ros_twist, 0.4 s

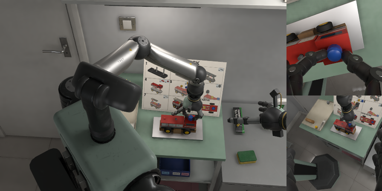R 549 -109 511, -9 78 -61, 97 -8 -24, 126, tips 0 -75 145, 23 74 147, 0 74 147, -23 74 147. L 588 205 116, -1 2 -100, 48 -88 -2, 20, tips 0 20 144, 23 -82 144, 0 -18 146, -23 -84 143. Base. Camera -109 -486 1443, 34 54 -77, 83 -56 -3

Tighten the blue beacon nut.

right_twist: {linear: {x: 0.000, y: 0.000, z: 0.000}, angular: {x: 0.00, y: 0.00, z: 0.00}}
right_gripper: {position: 0.126}
right_thumb: {thumb_x: 0.000, thumb_y: 0.000, thumb_z: 0.000}
right_index: {index_x: 0.000, index_y: 0.000, index_z: 0.000}
right_middle: {middle_x: 0.000, middle_y: 0.000, middle_z: 0.000}
right_ring: {ring_x: 0.000, ring_y: 0.000, ring_z: 0.000}
left_twist: {linear: {x: 0.000, y: 0.000, z: 0.000}, angular: {x: 0.00, y: 0.00, z: 0.00}}
left_gripper: {position: 0.023}
left_thumb: {thumb_x: 0.000, thumb_y: 0.031, thumb_z: 0.011}
left_index: {index_x: 0.000, index_y: 0.000, index_z: 0.000}
left_middle: {middle_x: 0.000, middle_y: -0.051, middle_z: 0.020}
left_ring: {ring_x: 0.000, ring_y: 0.003, ring_z: 0.003}
cmd_vel: {linear: {x: 0.000, y: 0.000}, angular: {z: 0.000}}
